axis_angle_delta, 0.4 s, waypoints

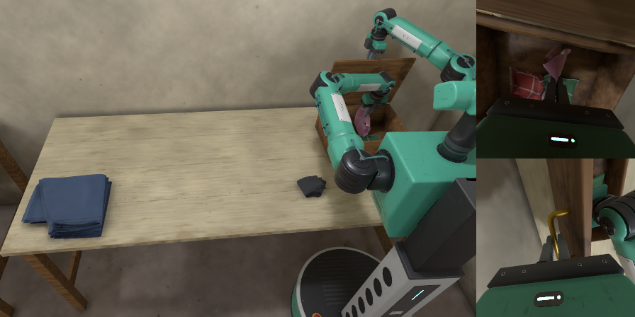R 772 -41 369, -1 0 -100, -100 -5 0, 10. L 662 -70 147, 13 0 -99, 7 -100 1, 3. Base. Camera -552 677 1169, 67 -6 -74, -6 -100 3

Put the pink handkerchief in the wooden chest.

right position: 0.0 0.0 0.2; rotation: 0.38 -0.39 0.84 0.2; gripper: 0.7
left position: -0.1 6.1 -6.1; rotation: -0.99 -0.12 0.03 1.9; gripper: 0.5
